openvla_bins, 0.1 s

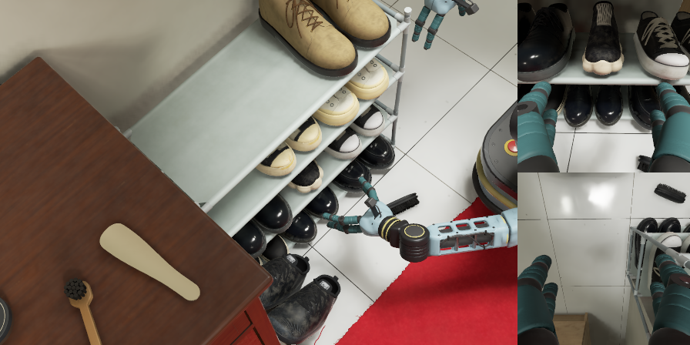R 441 -363 1621, 14 45 88, -71 66 -23, 112, tips 19 -66 131, 19 66 131, -19 66 131, -19 -66 131. L 223 77 1661, -59 -38 71, 71 -67 24, 112, tips 19 66 131, 19 -66 131, -19 -66 132, -19 66 131. Camera 1769, -13 -45 -88

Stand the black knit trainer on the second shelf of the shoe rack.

128 128 128 128 128 128 255 128 128 128 128 128 128 128 128 128 128 128 128 129 128 128 128 128 128 255 128 128 128 128 128 128 128 128 128 128 128 128
